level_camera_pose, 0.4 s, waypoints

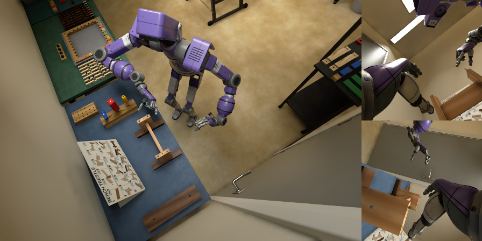R -273 1074 483, -24 41 -88, 96 -2 -27, 70, tips 16 -11 123, 15 104 124, 6 43 74, -10 40 66. L 32 1179 414, -86 -1 -52, 2 100 -5, 87, tips 15 4 124, 21 -98 125, 4 -98 125, -12 -98 122. Base. Camera 2111, -6 93 36, 100 6 0
R432768371476541412596498473070t500500500i500500500m500500500r500500500 L508795353414499448502600495087t500500500i500500500m500500500r500500500 B500500500

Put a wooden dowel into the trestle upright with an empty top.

R432766369475563427592493463040t499520501i499475501
